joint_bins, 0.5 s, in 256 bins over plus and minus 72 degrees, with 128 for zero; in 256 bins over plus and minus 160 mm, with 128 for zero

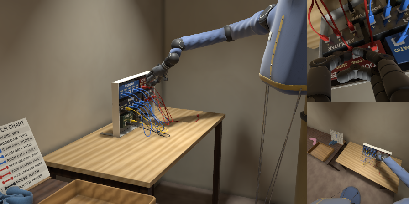R joints 39 78 -52 112 -50 -53 65, 752 -656 1099, 60 -41 -69, 72 65 25, 0, tips 0 -25 173, 15 -4 167, -15 -25 119. Torso joints 920. Base. Camera 826 1847 1573, -4 -97 -23, -100 4 0

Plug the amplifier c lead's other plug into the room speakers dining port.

128 128 128 128 128 128 128 47 128 94 132 128 162 146 128 128 128 128 128 128 128
